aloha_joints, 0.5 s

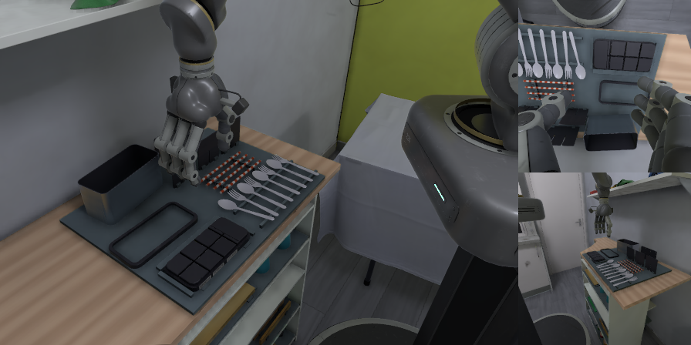R joints 19 33 -5 117 -3 35 -93, 494 -192 215, 0 1 -100, 58 81 0, 100, tips 0 -65 176, 30 59 178, 0 59 178, -30 59 178. Torso joints 875. Base. Camera 404 475 681, -3 -80 -60, -100 2 2
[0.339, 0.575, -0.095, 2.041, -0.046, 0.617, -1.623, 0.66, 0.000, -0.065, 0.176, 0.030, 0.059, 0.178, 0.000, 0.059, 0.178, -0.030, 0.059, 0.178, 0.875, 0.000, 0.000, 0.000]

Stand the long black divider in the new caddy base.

[0.459, 0.673, -0.150, 2.017, 0.071, 0.545, -1.602, 0.59, 0.000, -0.060, 0.176, 0.030, 0.058, 0.178, 0.000, 0.058, 0.178, -0.030, 0.058, 0.178, 0.875, 0.000, 0.000, 0.000]
